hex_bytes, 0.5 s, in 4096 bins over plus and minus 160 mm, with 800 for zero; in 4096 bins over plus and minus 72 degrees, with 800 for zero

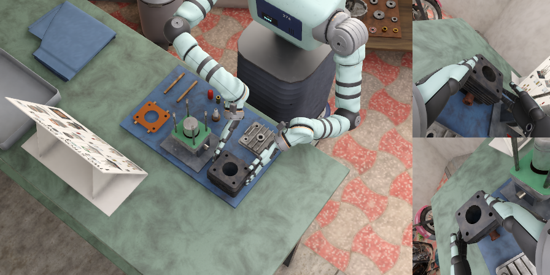R 75 1603 823, 50 32 -80, -74 63 -22, 28, tips 47 87 62, 23 124 77, 4 132 81. L 89 1618 832, -95 20 24, 14 -40 90, 30, tips 47 -87 62, 23 -125 75, 4 -134 79. Base. Camera 1719, -2 87 48, 100 2 0

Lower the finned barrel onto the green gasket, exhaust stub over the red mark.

8947857CD800800800D7A8008008008027CD8217FF7CA8138B08487DB800800800D8D80080080080084682580A853825800800800
